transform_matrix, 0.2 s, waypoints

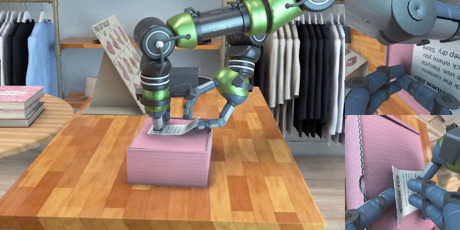R 327 342 102, 55 59 -59, 65 14 75, 13, tips 0 -16 145, 12 15 147, -12 15 147. L 414 329 88, 23 -71 -67, -19 64 -75, 0, tips 0 1 143, 12 -6 146, -12 -6 147. Base. Camera -69 1387 422, 38 -89 -27, -92 -40 0
right matrix: -0.527 0.647 0.551 0.327 0.794 0.144 0.590 0.342 0.302 0.749 -0.590 0.102; gripper: 0.013; thumb: 0.000 -0.016 0.145; index: 0.012 0.015 0.147; middle: -0.012 0.015 0.147
left matrix: -0.955 -0.191 0.226 0.414 -0.296 0.638 -0.711 0.329 -0.008 -0.746 -0.666 0.088; gripper: 0.000; thumb: 0.000 0.001 0.143; index: 0.012 -0.006 0.146; middle: -0.012 -0.006 0.147
base: 0.000 0.000 0.000

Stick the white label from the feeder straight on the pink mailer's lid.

right matrix: -0.527 0.648 0.550 0.328 0.794 0.145 0.590 0.343 0.302 0.748 -0.591 0.102; gripper: 0.014
left matrix: -0.957 -0.185 0.224 0.413 -0.291 0.613 -0.734 0.328 -0.001 -0.768 -0.641 0.081; thumb: 0.000 0.005 0.144; index: 0.012 -0.004 0.146; middle: -0.012 -0.004 0.146
